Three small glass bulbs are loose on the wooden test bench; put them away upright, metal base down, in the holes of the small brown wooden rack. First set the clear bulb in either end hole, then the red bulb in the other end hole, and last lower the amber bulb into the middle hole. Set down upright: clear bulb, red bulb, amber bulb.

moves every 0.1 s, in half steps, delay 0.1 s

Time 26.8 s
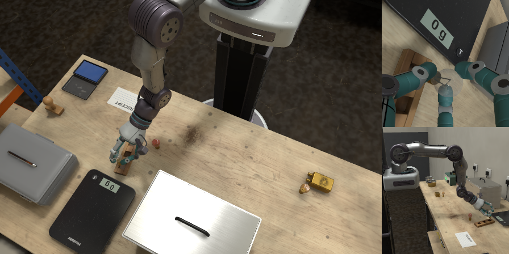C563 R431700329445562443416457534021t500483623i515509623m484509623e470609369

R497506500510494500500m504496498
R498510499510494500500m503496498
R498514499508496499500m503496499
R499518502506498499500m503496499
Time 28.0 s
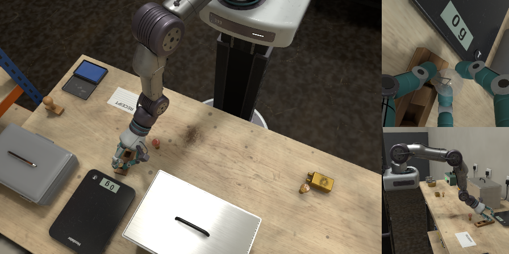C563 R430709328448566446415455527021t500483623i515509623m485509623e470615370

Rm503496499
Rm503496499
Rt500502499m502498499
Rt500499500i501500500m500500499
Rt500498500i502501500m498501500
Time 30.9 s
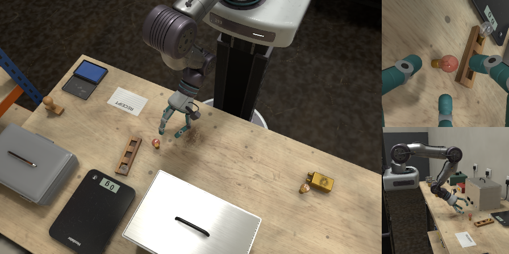C563 R468699351454563438411463529050t500468623i527516623m472516624e477613364

hold
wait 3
R499502502
R497502500
hold
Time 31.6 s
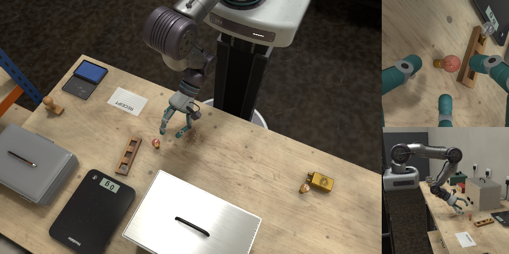C563 R468699351454564438411463529050t500468623i527516623m472516624e477613363

hold
hold
R480514497500504500500t500502499i498499499m503499499
R460530489500508500500t500504499i496498499m504498499
R452540483500508500500t500502500i499499500m502499500
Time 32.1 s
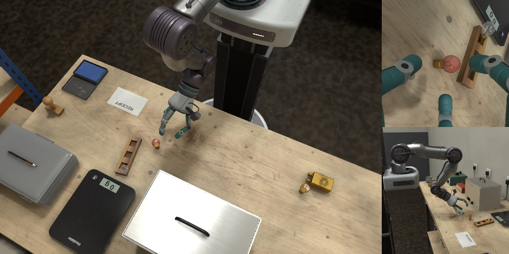C563 R465701350453563439412463530048t500469623i527515623m473515623e476614365

R458542480500506500500t500502500i497499500m503498500
R471532482t500502501i498499501
R483520489t500502499i497498499m503498499
R494508495t500501500i499499500m501500500
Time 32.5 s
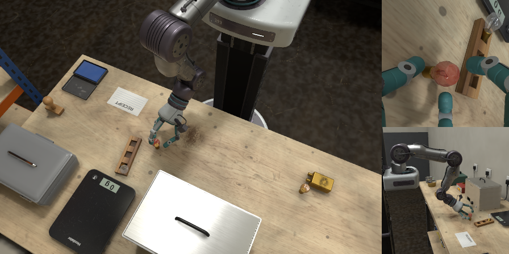C563 R457709346451563440413463533042t500472623i524514623m476514623e475618366

Rt500501500
Ri500500501
hold
Rt500505500i497498500m504498500
Ri496498500
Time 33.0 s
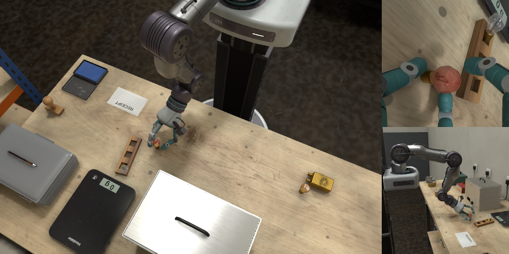C563 R457709345451563441413463533039t500474623i523513623m477513623e475618366

Rt500505500i496498500m504498500
Rt500505500i496498500m504498500
Rt500505500i496498500m504498500
Rt500505500i496498500m504498500
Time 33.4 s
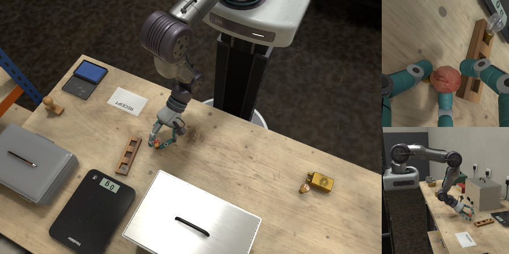C563 R457709345451563441413463533028t500481623i518511623m482510623e475618366

Rt500505500i496498500m504498500
Rt500505500i496498500m504498500
Rt500499500i496497500m499500500
Rt500502499i498499499m503499499
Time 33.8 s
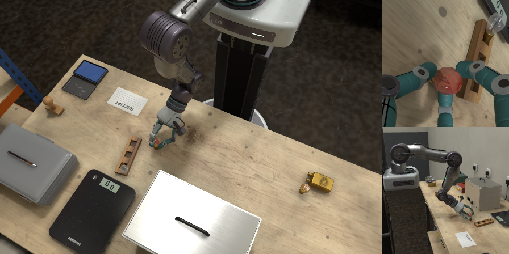C563 R457709345451563441413463533022t500484624i516509624m483510624e475618366

R499496502t500503498i497498498m504497498
R498474503t500505498
R489450504501504498500t500504499
R462434506505510494500
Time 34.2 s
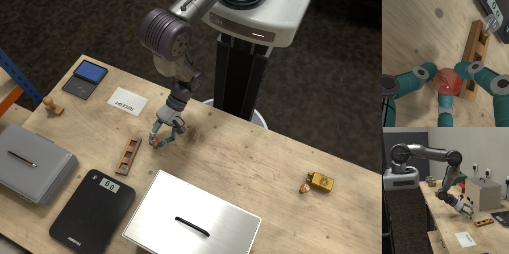C563 R456704345450564441413464534021t500484623i515508623m484509623e474613366

R437434509509516492500
R422460513510518490500
R421490514510516490500
R439510511508512493500
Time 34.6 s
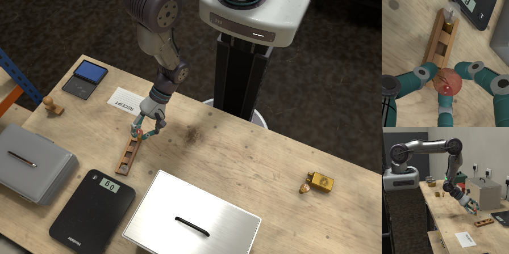C563 R442696347449571451415467541021t500484623i515508623m484509623e468598372

R461514508504508495500
R484510505501504498500
hold
R500500503
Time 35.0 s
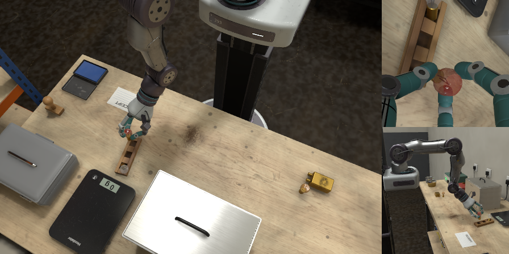C563 R437698348449573455416468544021t500484623i515508623m484509623e466599374

hold
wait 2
R501508498504498495500
R502518494509498492500
R502522494507498491500
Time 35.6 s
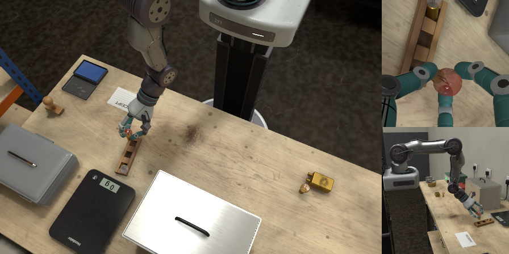C563 R437700348450574456415468542021t500484623i515508623m484509623e467600374

R501522498505500494500i499499500m504497499
R500524500m504497498
R500524503
R500522503
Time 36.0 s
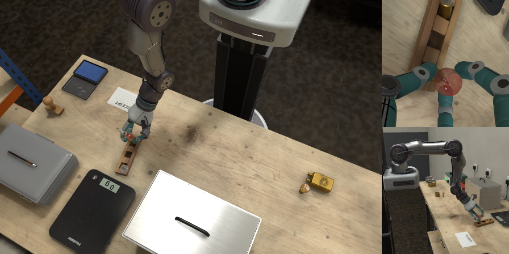C563 R438705347453578458414470541021t500484623i515509623m484509623e467604373

R501518506
R501512506
R500506503
hold
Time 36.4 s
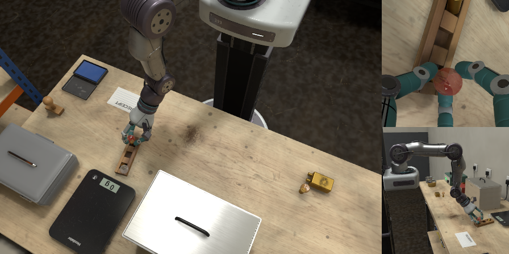C563 R438708348453578458414470541021t500484623i515509623m484509623e466607373

Rm503497498
Rm503497498
Rm503497499
Rt500503499m502497500
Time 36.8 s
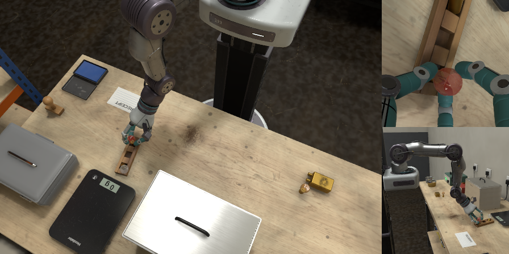C563 R438708348453578458414470541021t500484623i515509623m484509623e466607373

Rt500501500i499500500m501499500
Rt500499500i501501500m499500500
Rt500496500i503502500m497502499
Rt500495500i505503500m495503500
